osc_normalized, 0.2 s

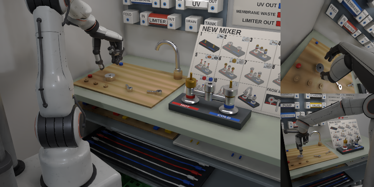R 513 382 95, 4 -1 -100, 100 8 4, 59, tips 21 27 177, 33 107 179, 9 107 178, -14 57 93, -31 55 84. Base. Camera -274 -738 587, 59 68 -43, 74 -67 -4

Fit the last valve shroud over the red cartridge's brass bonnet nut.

[0.000, 0.015, -0.116, 0.001, 0.000, 0.005, 0.14, 0.000, 0.000, 0.000, 0.000, 0.000, 0.000, 0.000, 0.000, 0.000, 0.000, 0.000, 0.000, 0.000, 0.000, 0.000, 0.000, 0.000, 0.000]
